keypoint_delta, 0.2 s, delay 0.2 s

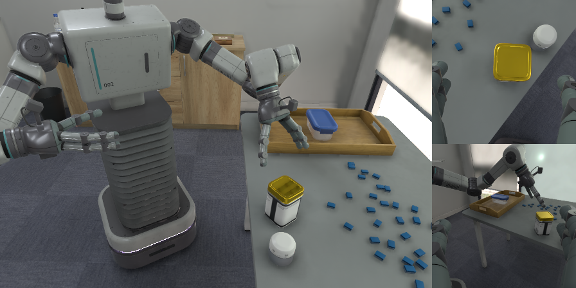R -250 316 538, 85 7 53, 53 -2 -85, 126, tips 0 -75 146, 12 74 147, -12 74 147. L 185 436 611, 29 85 -45, -82 -2 -57, 126, tips 0 75 145, 12 -74 147, -12 -74 147. Camera 1383, 0 56 83, 100 -1 0

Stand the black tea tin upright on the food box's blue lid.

R500500500499499501499499501 L505529460490517522490511522
